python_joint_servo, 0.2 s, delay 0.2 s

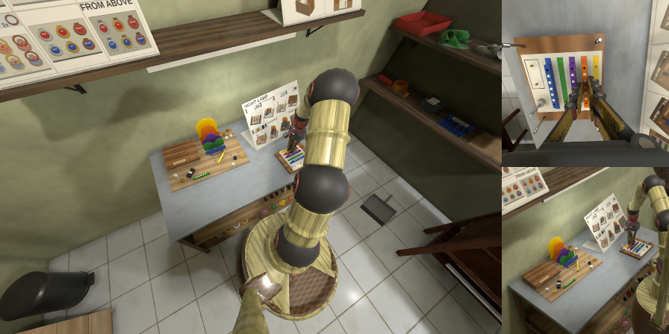R joints 40 24 31 87 0 38 50, 482 -386 44, 0 -1 -100, 100 0 0, 9. Torso joints 191. Base. Camera 39 151 869, 46 -26 -85, -49 -87 0
arm.servo_j([0.706, 0.412, 0.543, 1.512, -0.004, 0.664, 0.866])
arm.gripper.move(0.009)
torso.move(0.191)
base.move(0.000, 0.000, 0.000)

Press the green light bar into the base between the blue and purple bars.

arm.servo_j([0.707, 0.406, 0.536, 1.510, 0.001, 0.683, 0.863])
arm.gripper.move(0.024)
